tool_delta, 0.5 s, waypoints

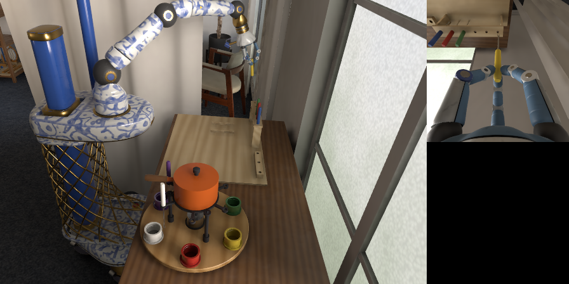R 213 489 1497, 39 92 -2, 50 -19 84, 9, tips 0 -14 146, 11 7 146, -9 5 145. Base. Camera 840, 3 54 84, 100 -5 0

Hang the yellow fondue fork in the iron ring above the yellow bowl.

R530483490500500500491t500511494i488488492m509495495 B500500500
